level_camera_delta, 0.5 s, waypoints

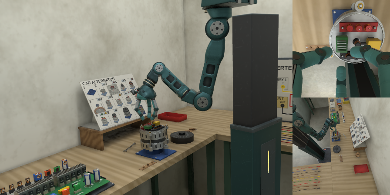R -13 349 1398, -1 100 -1, 95 1 32, 36, tips 0 -26 152, 23 13 152, -23 13 152. Base. Camera 552, -1 18 98, 100 6 0

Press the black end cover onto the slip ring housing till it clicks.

R531500548501503499509t500495500i503502500m497502500 B500500500
